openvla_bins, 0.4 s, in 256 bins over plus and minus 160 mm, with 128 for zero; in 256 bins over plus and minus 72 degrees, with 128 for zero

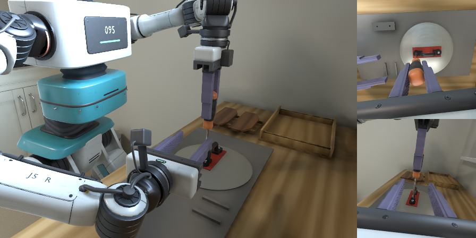R 34 49 542, 43 -30 85, 90 20 -38, 60. L 80 -19 622, -2 92 39, 45 -34 83, 29. Base. Camera 416, 3 -92 -39

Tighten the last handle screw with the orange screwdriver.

128 128 128 128 128 128 119 128 124 126 128 143 134 1 128 128 128
